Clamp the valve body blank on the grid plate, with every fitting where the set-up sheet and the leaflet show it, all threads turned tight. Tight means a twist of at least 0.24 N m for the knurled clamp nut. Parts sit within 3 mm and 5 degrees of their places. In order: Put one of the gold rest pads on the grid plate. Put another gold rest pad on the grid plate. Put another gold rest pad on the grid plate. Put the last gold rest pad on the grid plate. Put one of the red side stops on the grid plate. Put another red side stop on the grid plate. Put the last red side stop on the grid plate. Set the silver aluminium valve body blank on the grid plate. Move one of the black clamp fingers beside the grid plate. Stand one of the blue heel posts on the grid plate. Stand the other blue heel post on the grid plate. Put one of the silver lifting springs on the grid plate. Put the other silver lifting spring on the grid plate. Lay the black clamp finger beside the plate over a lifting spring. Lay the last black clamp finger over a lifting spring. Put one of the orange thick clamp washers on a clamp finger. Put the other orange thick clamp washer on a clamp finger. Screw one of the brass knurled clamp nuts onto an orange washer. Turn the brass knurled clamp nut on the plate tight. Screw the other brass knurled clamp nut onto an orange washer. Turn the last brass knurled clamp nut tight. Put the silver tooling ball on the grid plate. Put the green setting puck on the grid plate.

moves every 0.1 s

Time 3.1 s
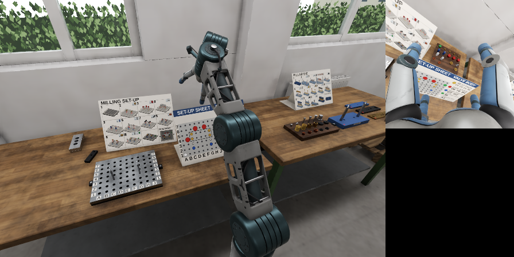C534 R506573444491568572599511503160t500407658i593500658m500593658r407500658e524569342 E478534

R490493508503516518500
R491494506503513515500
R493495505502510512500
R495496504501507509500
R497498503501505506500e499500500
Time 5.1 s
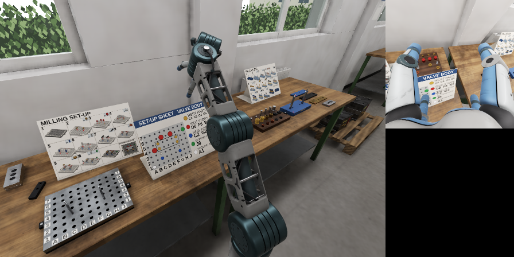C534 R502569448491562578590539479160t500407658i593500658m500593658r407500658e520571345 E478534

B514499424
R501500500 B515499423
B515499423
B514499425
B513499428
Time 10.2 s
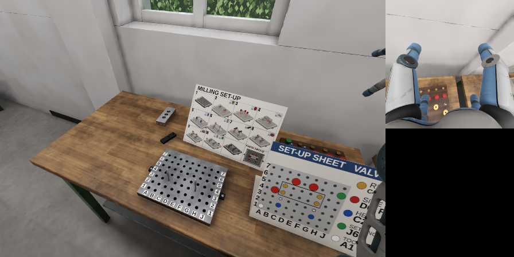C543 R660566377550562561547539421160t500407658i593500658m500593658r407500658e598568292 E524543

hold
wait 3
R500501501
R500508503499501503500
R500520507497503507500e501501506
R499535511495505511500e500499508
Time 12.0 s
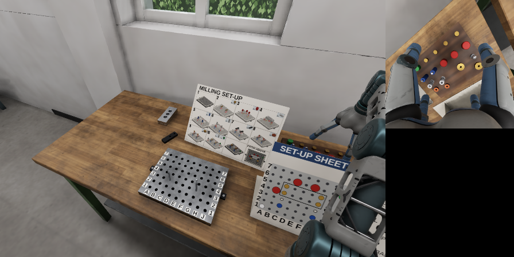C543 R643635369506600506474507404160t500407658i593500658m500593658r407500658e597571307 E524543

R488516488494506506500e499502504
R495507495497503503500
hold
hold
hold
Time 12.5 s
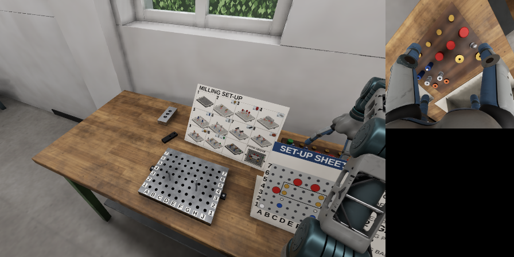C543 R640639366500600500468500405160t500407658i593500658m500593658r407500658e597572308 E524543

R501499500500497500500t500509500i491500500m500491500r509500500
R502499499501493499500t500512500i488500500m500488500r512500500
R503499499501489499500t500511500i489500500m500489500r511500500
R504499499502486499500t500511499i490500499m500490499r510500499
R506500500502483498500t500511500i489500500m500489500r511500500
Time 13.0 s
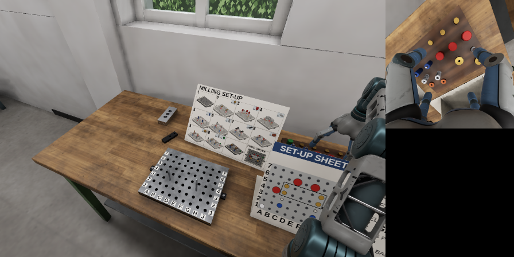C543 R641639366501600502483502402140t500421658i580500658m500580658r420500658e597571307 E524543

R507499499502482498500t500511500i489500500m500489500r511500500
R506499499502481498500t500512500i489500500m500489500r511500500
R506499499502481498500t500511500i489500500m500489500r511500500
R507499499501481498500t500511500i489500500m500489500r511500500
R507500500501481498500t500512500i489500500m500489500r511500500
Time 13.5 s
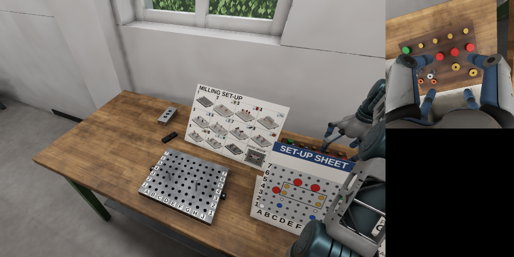C543 R645639366503600506518505402105t500440658i563500658m500563658r437500658e599570305 E524543

R507501500501481498500t500512500i489500500m500489500r511500500
R508500500501481498500t500512500i488500500m500488500r512500500
R508500500501481498500t500512500i488500500m500488500r512500500
R508501500501481498500t500512500i488500500m500488500r512500500
R508502500501481498500t500512500i487500500m500487500r513500500
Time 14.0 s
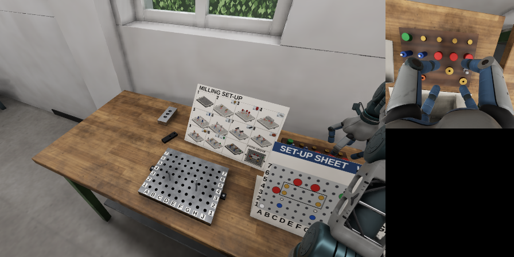C543 R649639366504600509552505415068t500459658i546500658m500546658r454500658e601571303 E524543

R509502500500481498500t500506500i487500500m500487500r513500500
R510502500500481498500t500504500i494500500m500494500r506500500
R510503500500481498500t500502500i494500500m500494500r506500500
R510503500500481498500t500505499i495500498m500495498r505500498
R510503500500481498500t500501499i498500499m500498499r502500499
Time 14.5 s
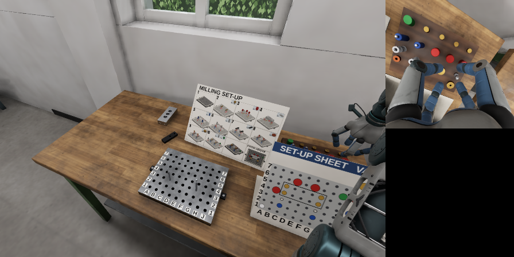C543 R654640366505599510579503439047t500468658i533500658m500533658r467500658e605573303 E524543

R509504500500481498500i499500500m500499500r501500500
R509505500500481498500t500498501
R510505500499481498500t500499501
R510506501499481498500
R509507501499481498500
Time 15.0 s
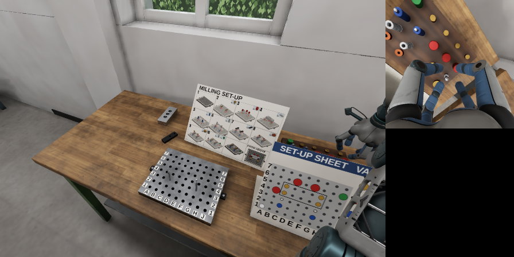C543 R659643366504599511596499471046t500467658i532500658m500532658r468500658e610577304 E524543

R509507501499481498500
R509508501499481498500
R508510501499481498500
R508510502498481498500
R508510502498481498500
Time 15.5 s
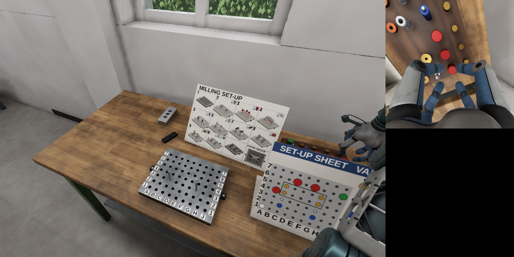C543 R664648367504599510600495507046t500467658i532500658m500532658r468500658e614583306 E524543

R507510502498483499500
R506509502498485499500
R505508502499488499500
R503507502499490499500
R503505501499493500500
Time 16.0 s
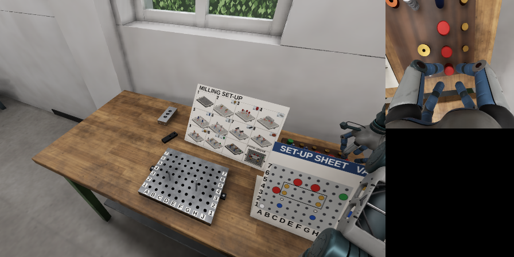C543 R666652368503600508594494533046t500467658i532500658m500532658r468500658e617589308 E524543

R502504501499495500500
R501505500
R500505500
R500504500
R500503500
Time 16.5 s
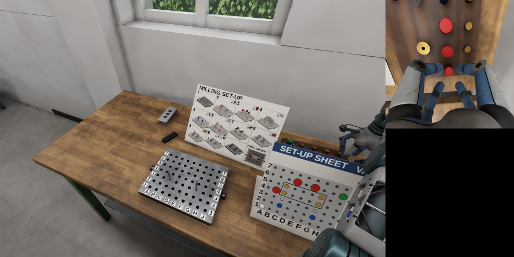C543 R667655368503600507593495537046t500467658i532500658m500532658r468500658e618591309 E524543

R500502500
hold
hold
hold
hold
R500502500
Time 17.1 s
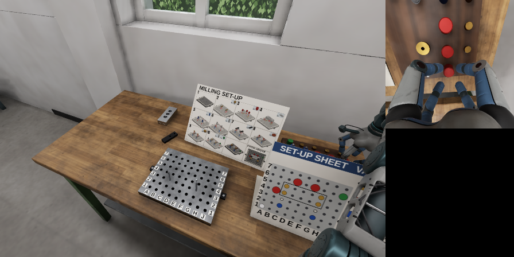C543 R667655368503600507593494537046t500467658i532500658m500532658r468500658e618591309 E524543

R500504500
R500505500
R500506500
R500506500
R500506500
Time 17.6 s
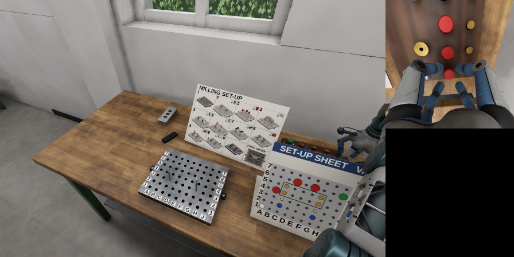C543 R667658368503600507593495537046t500467658i532500658m500532658r468500658e618591309 E524543

R500505500
R500505500
R500506500
R500506500
R501505500
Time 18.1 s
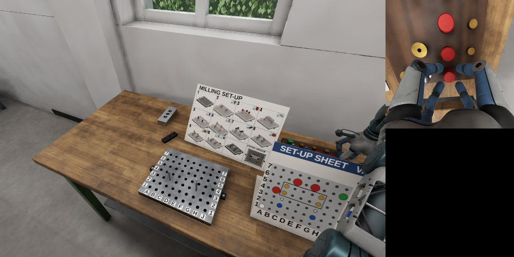C543 R667662368503600507593495537046t500467658i532500658m500532658r468500658e618591309 E524543

R501505500
R501506500
R500506500
R500505500
R500504500
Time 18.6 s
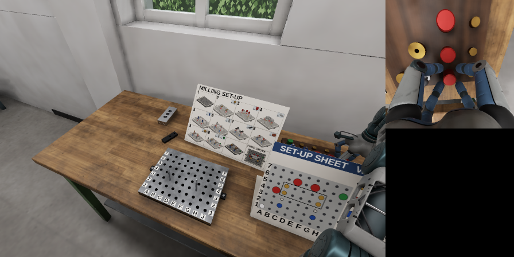C543 R667665368503600507593495537046t500467658i532500658m500532658r468500658e618592310 E524543

R500504500
R500504500
R500504500
R500504500
R500500500
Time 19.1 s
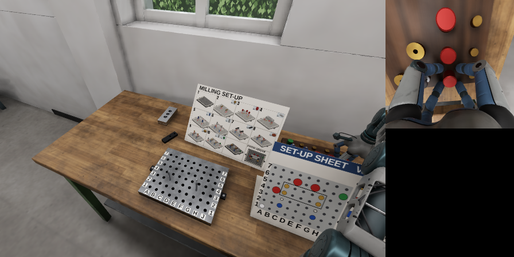C543 R667666368503600507593494537046t500468658i532500658m500532658r468500658e618592310 E524543

hold
hold
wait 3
R500496500
R500493500t500506500i495500500m500495500r505500500
R500494500
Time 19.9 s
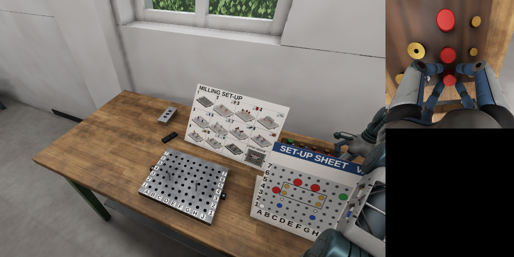C543 R667664368503600507593495537044t500469658i531500658m500531658r469500658e618592310 E524543

Rt500506500i495500500m500495500r505500500
Rt500506500i495500500m500495500r505500500
Rt500506500i495500500m500495500r505500500
Rt500506500i495500500m500495500r505500500
Rt500501500i495500500m500495500r501500500
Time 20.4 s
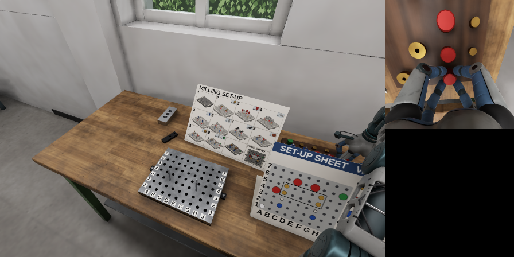C543 R667664368503600507593495537028t500478658i524500658m500524658r475500658e618592310 E524543

Rt500500499i495500500m500500499
Rt500504498i497500498m500496498r505500498
Rt500510496i491500495m500489495r512500495
Rt500512495i488500493m500485493r516500493
Rt500510496m500485494
Rt500510496i488500495
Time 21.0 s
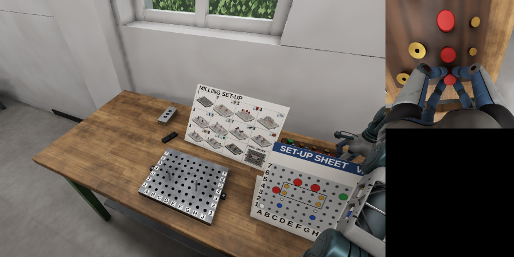C543 R667664368503600507593495537025t500479657i521500657m500523657r477500658e618592310 E524543

Rm500485494
Ri487500494m500485493r515500493
Rt500511495
Rm500484493r516500493
Rt500513494i484500492m500481491r519500491
R498500499t500514493i481500490m500479489r521500489
R497500498t500515493i480500490m500478489r522500489
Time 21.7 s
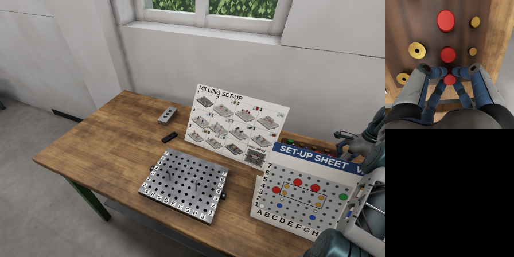C543 R667664368503600507593495537024t500479657i521500657m500523657r477500657e617591309 E524543

R494500497500501500500
R490500496t500516493i479500489m500476488r524500488
R484500494500502501500t500516492i478500488m499475487r525500487
R480500492500502501500
R476500492499502501500
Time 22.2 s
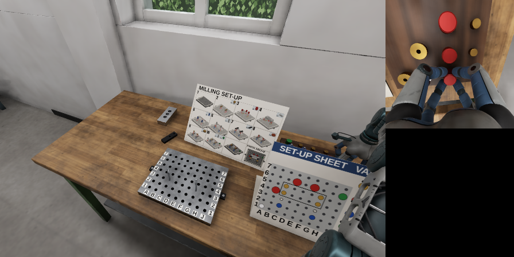C543 R662664365504600508594493534024t500480657i521500657m500523657r477500657e614584306 E524543

R476500492499502501500m499475487
R476500493499502501500
R478500493499502501500
R482500494499502501500
R486500495
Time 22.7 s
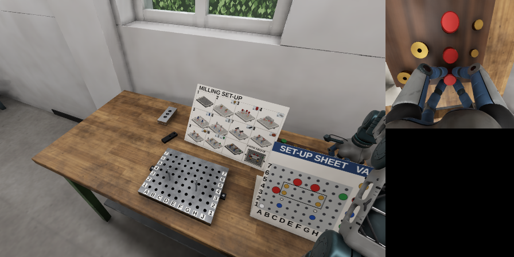C543 R653664362505600507595493529024t500480657i521500657m500523657r477500657e608575303 E524543

R489500497
R492500499500500501500
R497500501
R502500503t500512494i483500491m499481490r519500490
R503500503t500504498i494500497m500493497r507500497
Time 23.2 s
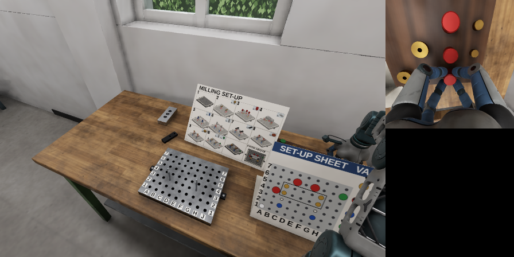C543 R652664361504600507596494529024t500480657i521500657m500523657r477500657e607575303 E524543

Rt500499500i501500500m500501500r499500500
Rt500497500i503500500m500503500r497500500
Rt500496500i505500500m500505500r495500500
R500500501t500491500i509500500m500508500r492500500
Ri507500501m500505500
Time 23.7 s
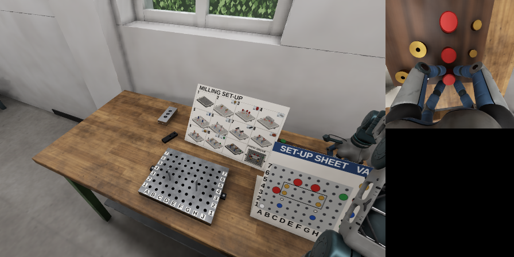C543 R653664362504600507596494529036t500474658i526500657m500528658r471500658e608575303 E524543

Rt500495500m500502500r498500500
Rt500499500i501500500
hold
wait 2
R500492500
R500483500t500506500i495500500m500494500r506500500
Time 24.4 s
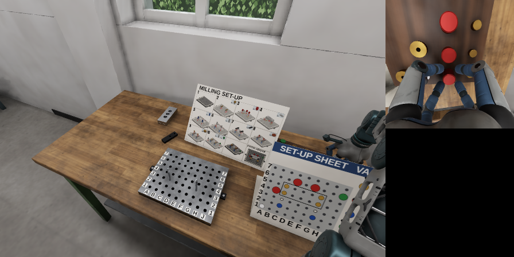C543 R652663361504600507596494529043t500469658i530500657m500531658r469500658e608575303 E524543

R501479501
R502481504
R506489511499498501500t500503499i496500499m500496499r504500499
R510497517499496501500t500501500i499500500m500499500r501500500
R513502521499495501500
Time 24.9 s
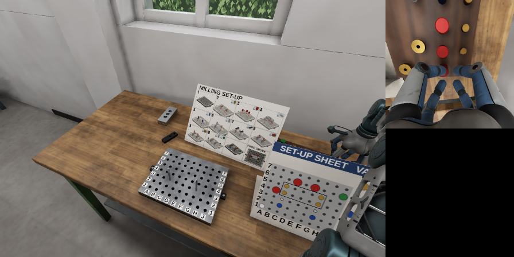C543 R655655366503600506595495532029t500476657i524500657m500524657r475500657e609578306 E524543

R513504521499495500500
R510508517499497500500
R506512511499498500500
R503513505
R501511502
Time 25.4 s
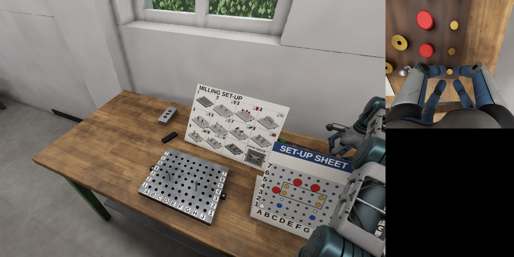C543 R659660373502600504593497537030t500476658i525500657m500525658r475500658e613592314 E524543

R500507500
hold
hold
hold
R501506500
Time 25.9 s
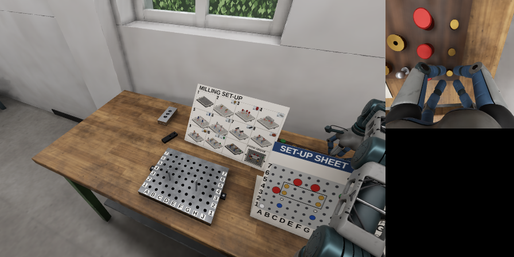C543 R659662373502600505593496537030t500476658i525500657m500525658r475500658e613591314 E524543

R501513500
R501512500
R500507501
hold
hold
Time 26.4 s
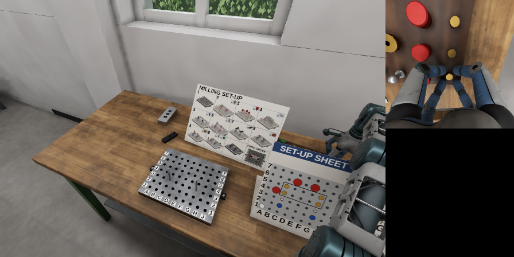C543 R660666373502600505593496537030t500476658i525500657m500525658r475500658e614593314 E524543

hold
Rt500506500i495500500m500495500r506500500
hold
Rt500506500i495500500m500494500r506500500
Rt500506500i495500500m500494500r506500500
Rt500506500i495500500m500494500r506500500
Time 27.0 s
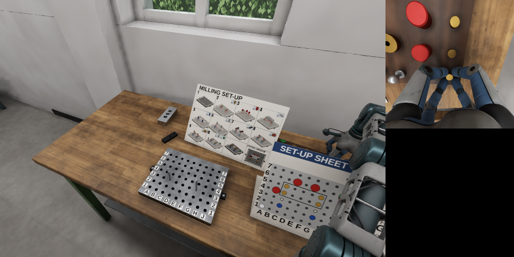C543 R660666373502600505593496537017t500483658i519500657m500518658r482500658e614593314 E524543

Rt500501499i495500500m500494499r503500499
R500501500i495500500m500499499r500500499
Rt500506497i496500498m500494497r507500497
Rt500511496i491500495m500488494r514500494
Rt500512496i488500493m500485493r516500493
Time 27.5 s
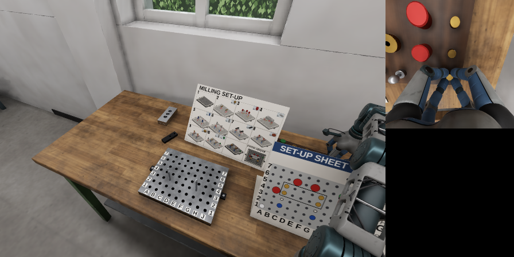C543 R659666373502600505593496537013t500484658i516500658m500516658r484500658e614593314 E524543

hold
hold
Rt500512494i486500492m500484491r516500491
Rt500513493i485500491m500482490r518500490
Rt500514492i483500490m500480489r520500489
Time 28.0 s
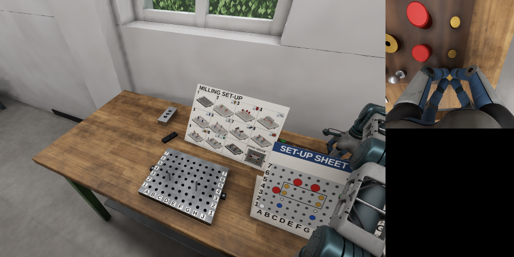C543 R659666373502600505593496537012t500485658i515500657m500516658r484500658e614593314 E524543

R501496500
R501487500i484500491
R497480498t500513493i487500493
R491478498500498500500t500508497i492500496m500489494r511500494
R480476495501496500500t500508496i491500495m500488493r513500493
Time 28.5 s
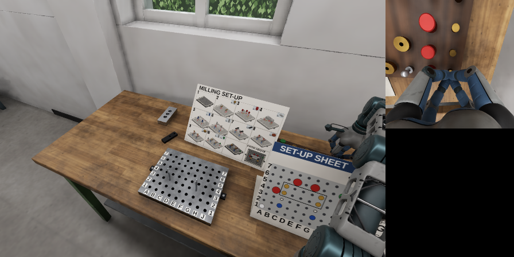C543 R657658373502600505592496539002t500489656i509500654m500511655r490500656e612589313 E524543

R476480493501496500500t500502502i502500504m500499502r501500502
R485489495
Rt500504500i500500503m500498501r503500501
Rt500506499i497500501m500494500r506500500
R500500500500500500500t500493498i507500500m500506499r494500499
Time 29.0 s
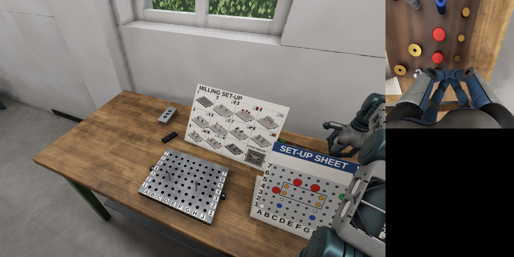C543 R652654371502600506591496541004t500489659i511500658m500512659r488500659e608581309 E524543

Rt500483500i515500500m500515499r485500499
Rt500486498r486500498
R500500500
Rt500498499
Rm500501500
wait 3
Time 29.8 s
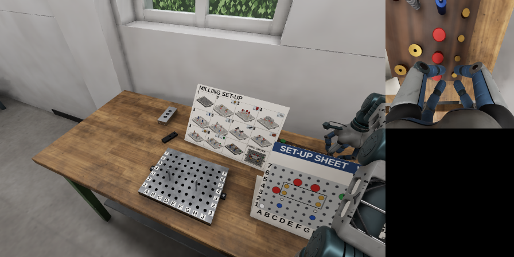C543 R652653371502600506591495541034t500474657i526500658m500527658r474500657e608580309 E524543

hold
R501496500t500501500i497500499m500497499r502500500
R503493500t500502499i495500498m500496498r503500499
R507498502500501500500i496500499m500497499
R511505503499502500500i497500499m500497499r502500499
R514511504499503500500
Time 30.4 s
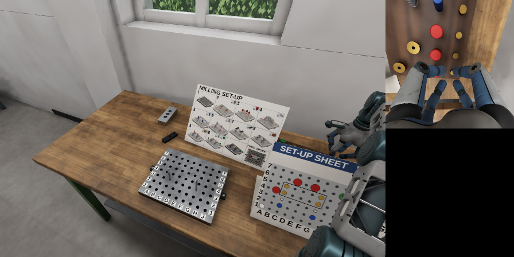C543 R655653372502600505592496540029t500475656i522500657m500523656r476500657e610583311 E524543

R515513505499503500500m500499500
R513514504
R508516503500501500500
R503513501
R501509500
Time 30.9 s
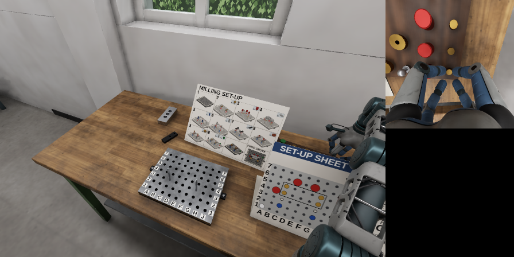C543 R660660373502600504593497537028t500476656i521500656m500522656r477500656e613592314 E524543

R500505500
hold
hold
hold
R500503500t500503499i495500498m500495498r505500498
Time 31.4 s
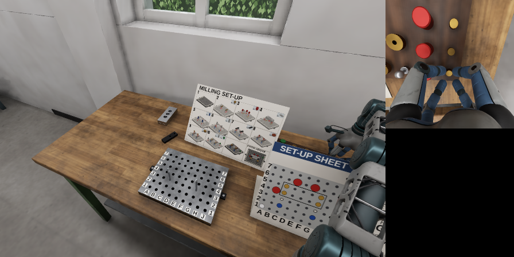C543 R660662373502600505593496537027t500476656i521500656m500522656r477500656e613592314 E524543

R500507500t500507497i489500495m500489495r511500495
R500509500t500510496i486500493m500485493r515500493
R500508500t500497502i508500503m500507503r494500503
R500507500
R500506500
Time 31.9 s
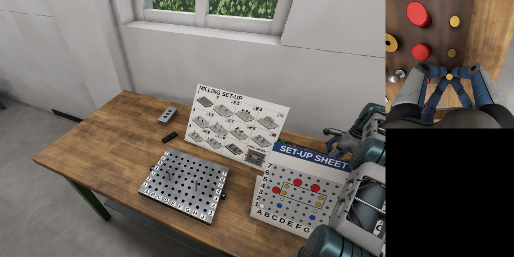C543 R660666373502600505593496537026t500477657i521500656m500522656r478500656e613593314 E524543

hold
hold
Rt500503500i495500500m500495500r504500500
Ri495500500m500495500
Rt500504501i495500500m500495500
Rt500504501i495500500m500495500r504500501
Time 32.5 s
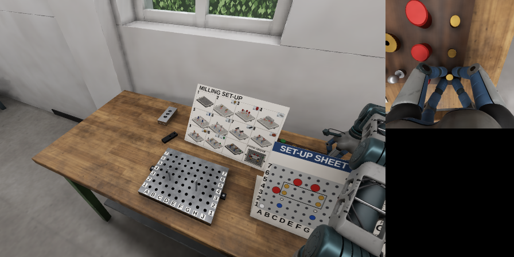C543 R660666373502600504593496537021t500479657i520500657m500520657r480500657e613593314 E524543

Rt500504500i495500500m500495500r504500500
Rt500505500i495500500m500495500r504500500
Rt500503500i499500500m500499500
Rt500504498i493500497m500493497r507500497
Rt500508495i486500492m500486492r514500493
Rt500512493i481500489m500481489r518500490
